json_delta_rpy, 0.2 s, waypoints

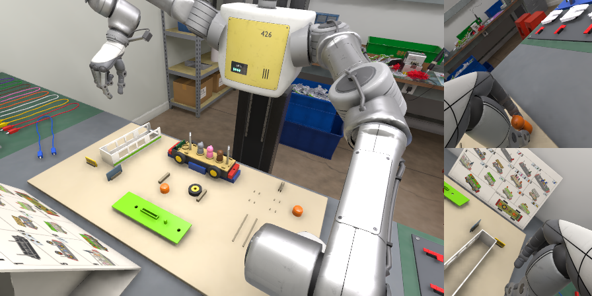R 470 -324 185, 0 0 -100, 100 0 0, 14, tips 15 30 134, 16 72 135, 7 47 80, -11 43 71. L 667 357 36, -5 2 -100, 95 -31 -5, 5, tips 16 -36 134, 17 -67 135, 7 -47 71, -11 -45 63. Base. Camera 943 293 505, -73 -35 -59, -47 88 6

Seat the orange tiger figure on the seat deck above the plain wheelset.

{"right": {"position": {"x": 0.0, "y": 0.1, "z": 0.0}, "thumb": {"thumb_x": -0.2, "thumb_y": 0.6, "thumb_z": 0.0}, "index": {"index_x": -0.1, "index_y": -0.2, "index_z": -0.1}, "middle": {"middle_x": -0.1, "middle_y": 0.1, "middle_z": 0.2}, "ring": {"ring_x": 0.0, "ring_y": 0.0, "ring_z": -0.2}}, "left": {"position": {"x": -2.9, "y": -6.9, "z": 22.0}, "grip": 0.00, "thumb": {"thumb_x": 0.0, "thumb_y": -9.9, "thumb_z": -3.0}, "index": {"index_x": 1.5, "index_y": 9.7, "index_z": -2.8}, "middle": {"middle_x": 0.0, "middle_y": 0.0, "middle_z": -3.0}, "ring": {"ring_x": 0.0, "ring_y": -0.4, "ring_z": -2.0}}, "base": {"forward": 0.1, "left": 0.0, "turn_left": 0.0}}
